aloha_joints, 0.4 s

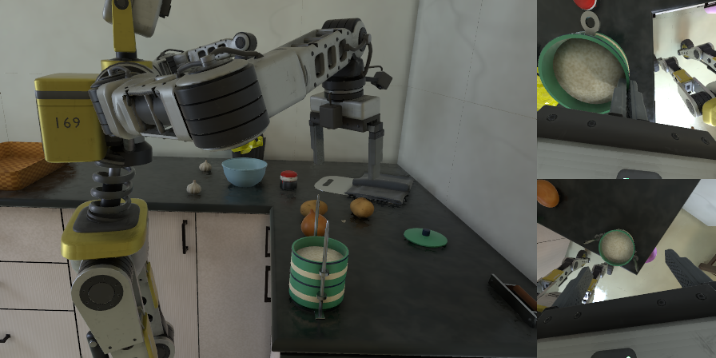R joints 105 68 -86 111 99 -95 16, 418 -294 292, 15 8 -99, 47 -88 0, 110. L joints 108 78 -88 113 102 -106 0, 360 359 290, 0 0 -100, -60 -80 0, 4. Torso joints 483. Base. Camera 115 -920 478, 24 92 -31, 97 -24 3
[1.887, 1.355, -1.535, 1.970, 1.775, -1.859, 0.006, 0.03, 1.836, 1.189, -1.505, 1.935, 1.730, -1.662, 0.278, 1.00, 0.483, 0.000, 0.000, 0.000]

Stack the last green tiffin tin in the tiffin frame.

[1.919, 1.024, -1.597, 1.961, 1.850, -1.749, 0.217, 0.00, 1.840, 1.187, -1.502, 1.932, 1.735, -1.668, 0.278, 1.00, 0.481, 0.000, 0.000, 0.000]
